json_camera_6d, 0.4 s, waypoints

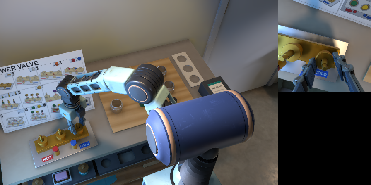R -272 149 1284, -5 61 79, 59 -63 51, 42. Base. Camera 1193, 5 -61 -79
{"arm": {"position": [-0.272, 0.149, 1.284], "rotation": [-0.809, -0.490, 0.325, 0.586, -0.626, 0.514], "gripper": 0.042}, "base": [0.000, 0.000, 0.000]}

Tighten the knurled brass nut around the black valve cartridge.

{"arm": {"position": [-0.271, 0.149, 1.285], "rotation": [-0.115, -0.793, 0.598, 0.992, -0.063, 0.106], "gripper": 0.032}, "base": [0.000, 0.000, 0.000]}
